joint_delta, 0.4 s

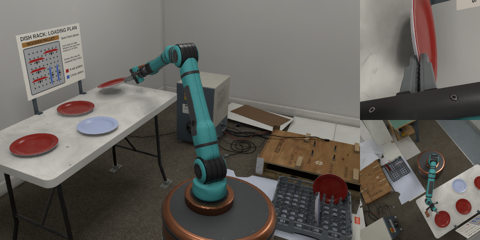R joints 29 26 90 76 44 -9, 960 -336 844, 83 30 -47, 44 16 88, 3. Base. Camera -659 1268 1574, 53 -74 -42, -81 -59 0

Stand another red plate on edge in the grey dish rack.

R501499499500501502497 B500500500
